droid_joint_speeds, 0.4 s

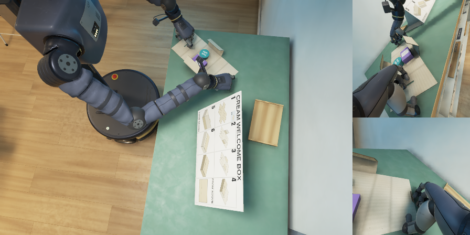R joints 36 18 -45 76 29 -51 25, 633 -63 2, 4 18 -98, 96 27 9, 27, tips 16 17 107, 16 75 107, 6 43 74, -10 40 66, -22 39 60. L joints 4 37 -27 113 42 -57 -10, 441 156 -2, 5 -4 -100, -72 69 -7, 29, tips 16 -17 106, 16 -77 107, 6 -44 74, -10 -40 66, -22 -39 60. Torso joints 690. Base. Camera 499 -581 1121, -7 28 -96, 100 5 -5

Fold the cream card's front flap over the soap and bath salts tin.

[0.06, -0.11, -0.12, -0.04, -0.33, -0.24, 0.11, 0.72, 0.000, 0.000, 0.000, 0.000, 0.004, 0.002, 0.000, 0.000, 0.000, 0.000, 0.000, 0.000, 0.000, 0.000, 0.000, 0.01, 0.00, 0.00, 0.00, 0.00, -0.01, 0.00, 0.71, 0.000, 0.000, 0.000, 0.000, 0.000, 0.000, 0.000, 0.000, 0.000, 0.000, 0.000, 0.000, 0.000, 0.000, 0.000, 0.000, 0.000, 0.000, 0.000]
